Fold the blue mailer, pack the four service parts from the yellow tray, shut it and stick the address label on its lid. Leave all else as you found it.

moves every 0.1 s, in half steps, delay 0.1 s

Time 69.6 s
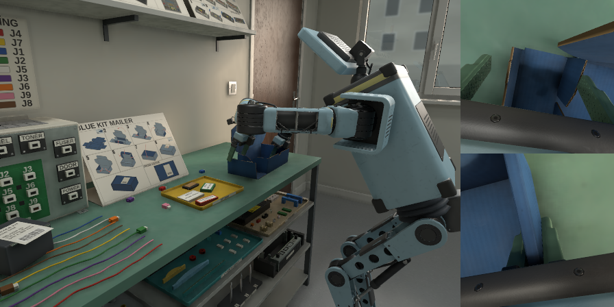C514 R553601642463590523555501584011e634552676 L505586584469593522555499584110e515530497

R497510500
hold
R497510500
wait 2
L497494500
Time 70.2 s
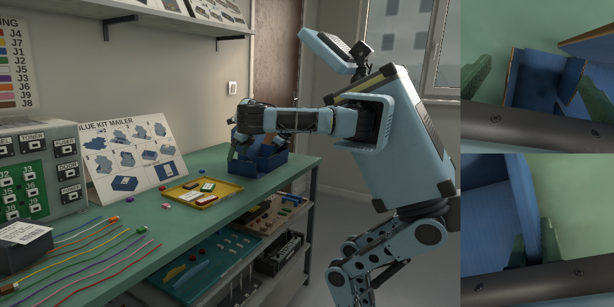C514 R553601642463590524555500584011e634551676 L505586584469593521555499584110e515530497

L500482497494498499500
L512480489492500486500
L525488480488502472500
L527494476485502464500
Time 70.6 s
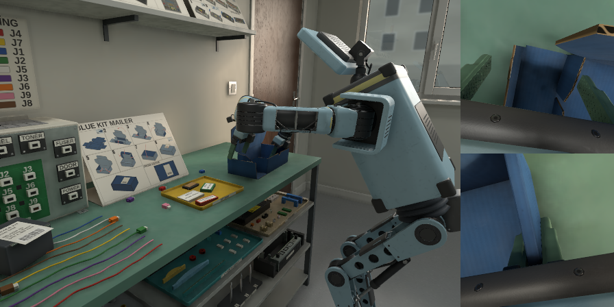C514 R553601642463590524555500584011e634551676 L507583582476596517554498584110e515528497

L528496478483500465500
L523496481487500470500
L518498485490502475500e500494507
L509498491e500494500
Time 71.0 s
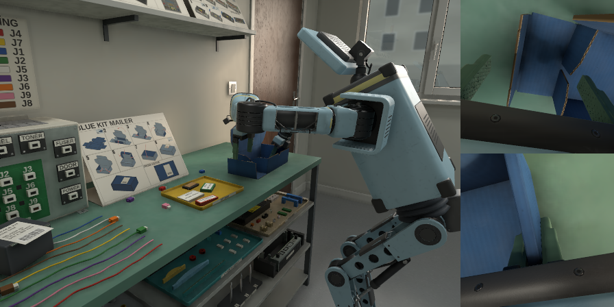C514 R553601642463590524555500584011e634551676 L512582578498600508554495584110e515529498

Re498500501 L502498499498500497500
L500502500
hold
hold
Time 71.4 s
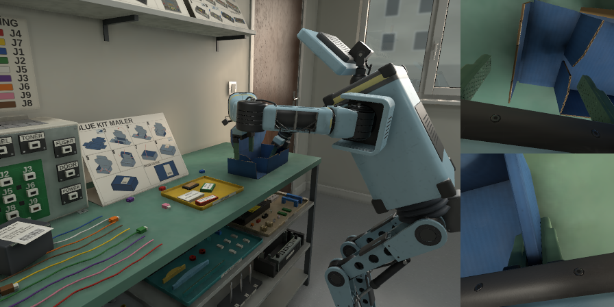C514 R553601642463590524555500584011e634551676 L514581577504600505554493584110e515528498

hold
L499502498
hold
L497502500
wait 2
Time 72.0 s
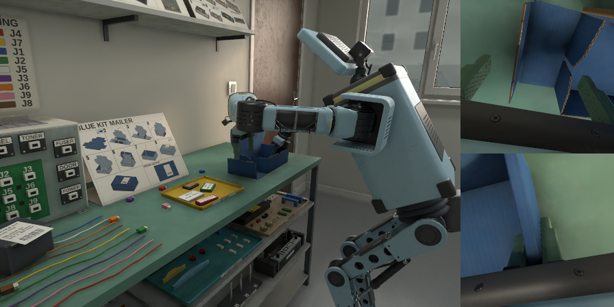C514 R553601642463590524555500584011e634551676 L514582577504600505554494584110e515528498

hold
L507526507
L515552514502498499500
L515566518
L513568522
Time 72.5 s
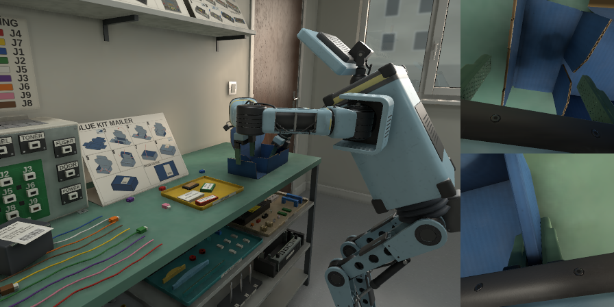C514 R553601642463590524555500584011e634551676 L516589579504600506554493584110e515531499

L512566516
L507556510e502520516
L502540506500500500500
L502524506
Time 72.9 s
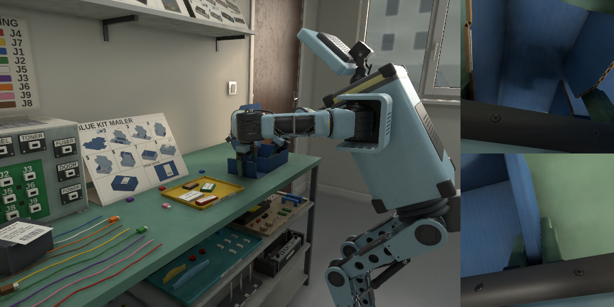C514 R553601642463590524555500584011e634551676 L518602582504600506554493584110e515537503

L507512510
L511506516
L513496518
L506486513
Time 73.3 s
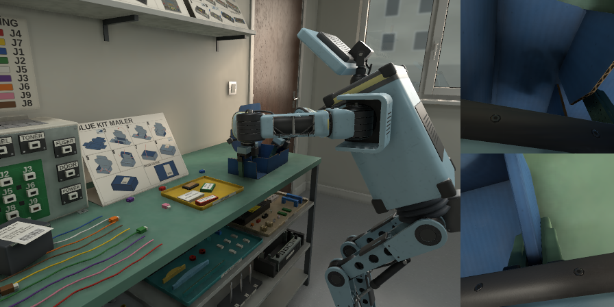C514 R553601642463590524555500584011e634551676 L519604583503600504554495584110e516538506

L508472514
L509464516
L514458520507500495500
L517452525511500492500
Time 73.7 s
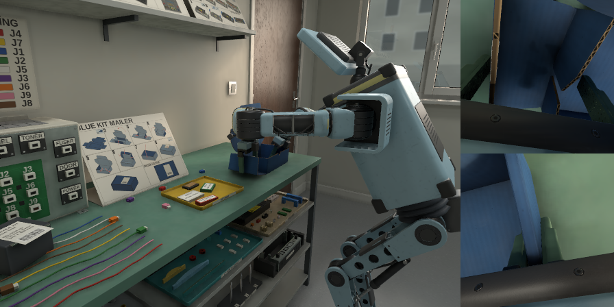C514 R553601642463590524555500584011e634551676 L519598585503600504554495584110e516536507

L520448532518500487500
L524450537524500486500e499490491
L526456540529500482500e498498484
L526460540533500477500e499512474
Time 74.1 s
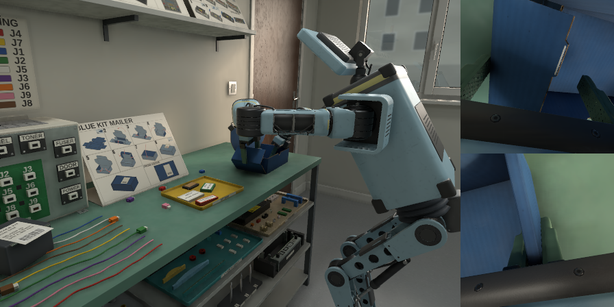C514 R553601642463590524555500584011e634551676 L524586592513597520552476582110e515533505

L521466534539500472500e500526461
L517470527545500471500
L510478518540500474500
L503486508532500480500
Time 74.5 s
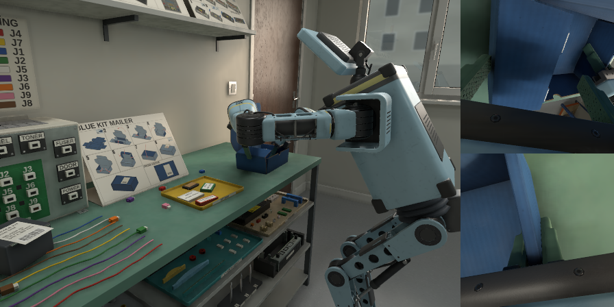C514 R553601642463590524555500584011e634551676 L528580598529585545545447572110e515538498

L497498500519500489500
L493510493507500495484
L493514490498500501500
L493516490492500506472
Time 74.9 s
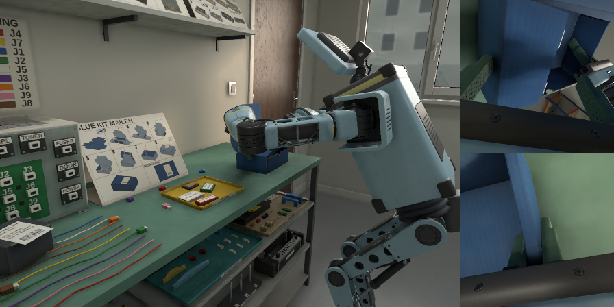C514 R553601642463590524555500584011e634551676 L527580597535577554541436565099e516543492

L497520495479500512500
L497526500466500521484
L498532501456500528500e496458574
L500532500450500533492e500452588
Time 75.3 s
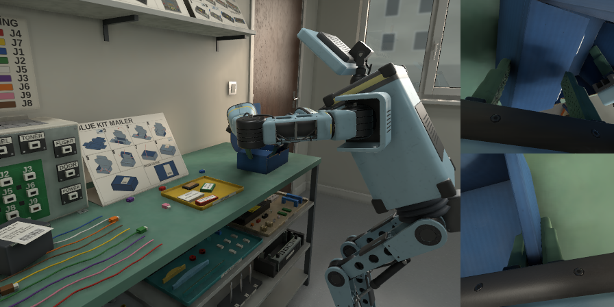C514 R553601642463590524555500584011e634551676 L526584595524589538548455575064e516540497

L499536498446500535500e509460599
L497540500451500535495e515472597
L489536498477498533500
L486534500506498533491
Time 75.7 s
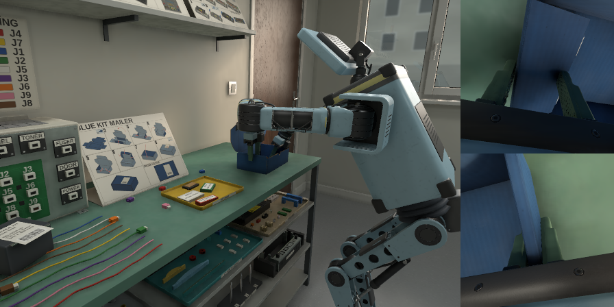C514 R553601642463590524555500584011e634550676 L526591595500600503554498584053e517532516

L482532498520500535500
L482532498525500536490
L480530497525500536489
L484526494523500533484
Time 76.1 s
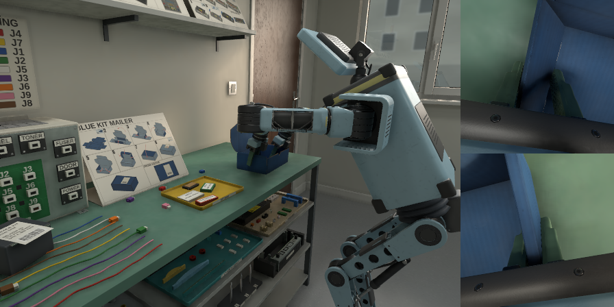C514 R553601642463590524555500584011e634551676 L522598594473595517554500584033e516533514

L489518491513500518500
L493514493503500505490
L494512495498500501490
L496510498499500498492
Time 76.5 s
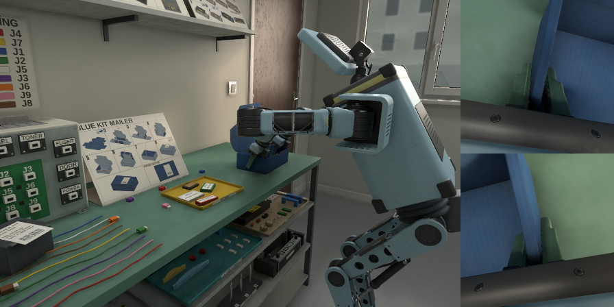C514 R553601642463590524555500584011e634551676 L520600593462589525554500584014e516535509

L497508500499500498500
L498510501
L498516501499500498496e501500504
L498522501
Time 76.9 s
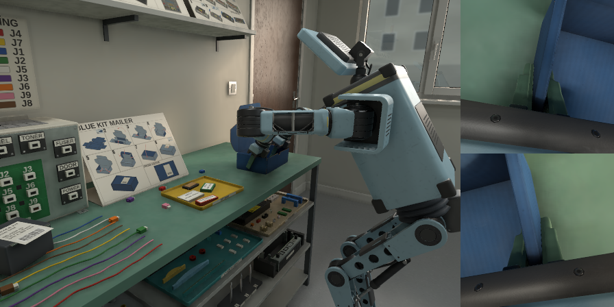C514 R553601642463590524555500584011e634551676 L520600592462589525554500584010e516535509

L500524503
L500524503
L500524503499500498500
hold
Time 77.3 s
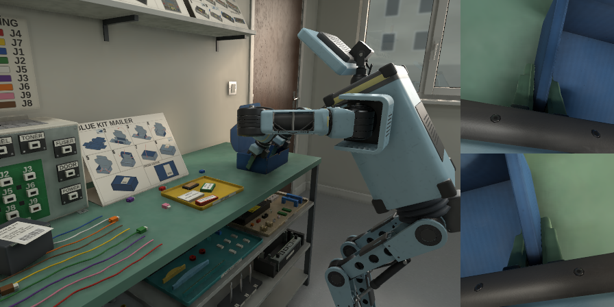C514 R553601642463590524555500583011e634551676 L520601592461589525554500584009e516535509

L500522503499500498504
hold
R497502502500500500500 L497502502500500500500
L496498501501500502497
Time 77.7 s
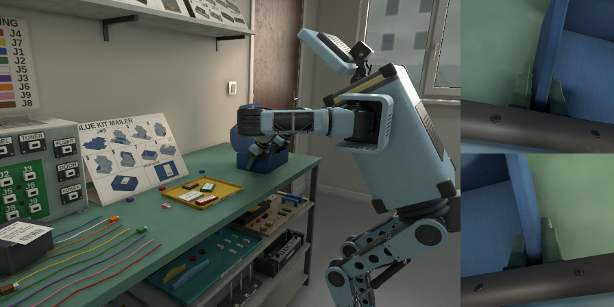C514 R553601642463590524555500583011e634551676 L520601592462589524554500584013e516535509

hold
hold
hold
R500504500500500500497 L500512503498500501497
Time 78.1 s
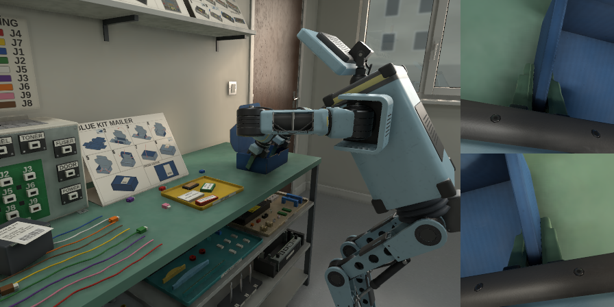C514 R553601642463590524555500583011e634550676 L520601592462589525554500584011e516535509

L500520503
L501522504
R499504498500500500504 L501524504
hold
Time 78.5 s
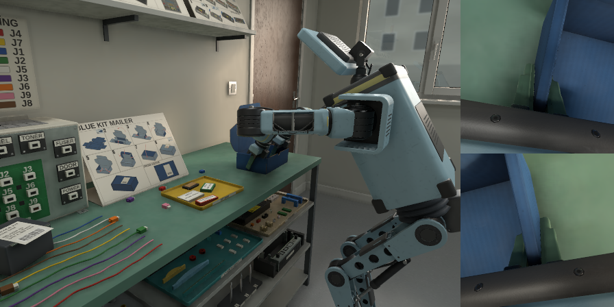C514 R553601642463590524555500583009e634550676 L519601592461589524554501584009e516535509

hold
R498506501500500500497 L500522503499498498504
hold
L500520503500500500497
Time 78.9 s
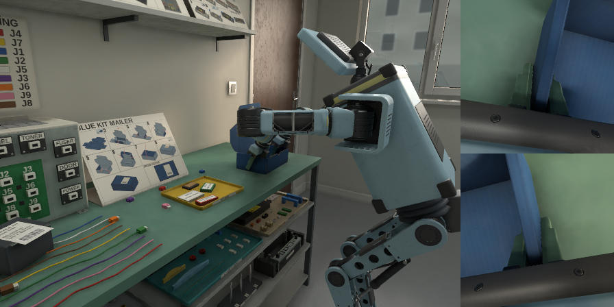C514 R553601642463590524555500583011e634551676 L520601592462589524554500584013e516535509

hold
hold
L498520504500498503496
L498522504
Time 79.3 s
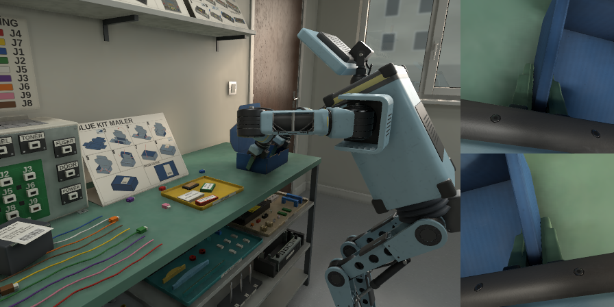C514 R553601642463590524555500583011e634551676 L520602592462590524554500584010e516536509

L498524504501500502500
L500526503
L500530503
L500534503
L498536504501500502504
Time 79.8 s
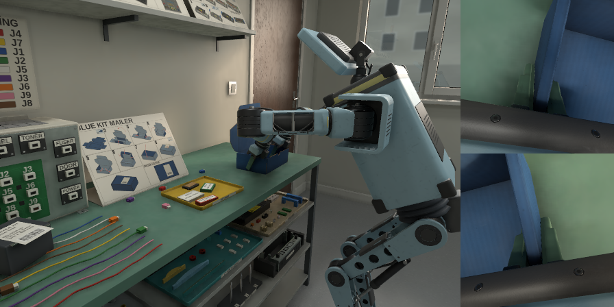C514 R553601642463590524555500583011e634551676 L520602592462590524554501584009e516536509

hold
L498530504502500503497
L497524502
L497518502
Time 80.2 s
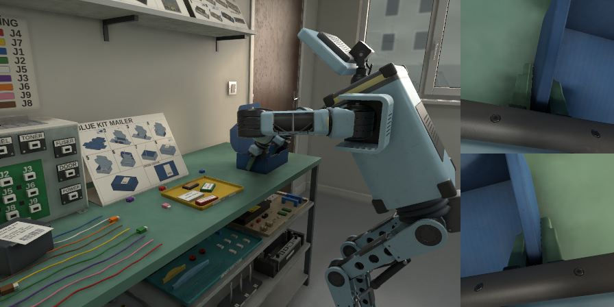C514 R553601642463590524555500583011e634551676 L520602593463590524554500584011e516536509

L497510502
L498510504
hold
hold
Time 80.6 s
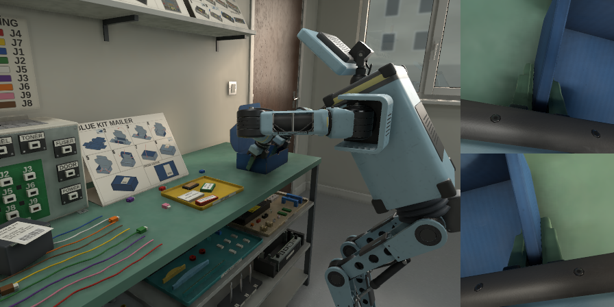C514 R553601642463590524555500583011e634551676 L520602592463590524554500584011e516536509

R495502503501500502520 L499502506501500502519
R493496505501500502525 L499492506501502502525
R496478505501500502500 L498472504e501476504
R500456503 L498452501e500468500
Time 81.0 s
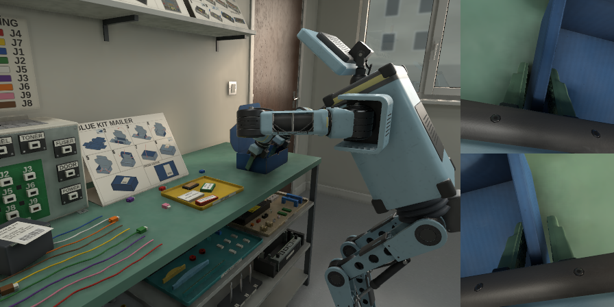C514 R552600643462589524555500583034e634550676 L520601593463590524555500584031e516536509

R502450499 L500438497e500466493
R503454498 L499430491
R506450498 L489416474
R506440498500498500500 L478412454
